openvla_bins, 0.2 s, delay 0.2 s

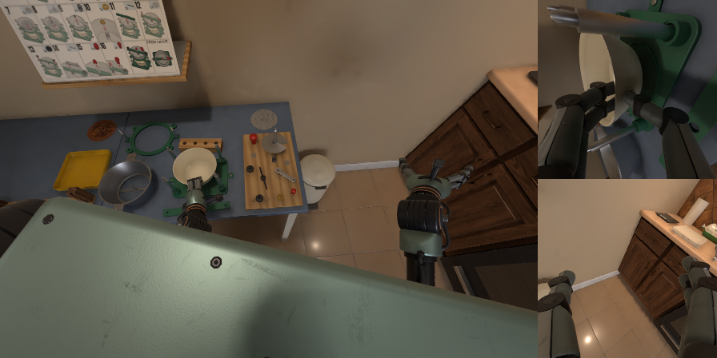R 465 -34 580, 62 -48 62, 78 26 -57, 126, tips 0 -75 146, 12 74 147, -12 74 147. L -251 25 733, -23 -47 85, 15 85 51, 0, tips 0 3 143, 12 -14 146, -12 -14 146. Base. Head 13 63. Camera 746, 0 -45 -89

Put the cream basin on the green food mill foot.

128 128 128 128 128 128 255 128 128 128 128 128 128 128 128 128 127 131 135 124 131 127 0 128 128 128 128 128 128 128 128 128 128 128 128 128 128
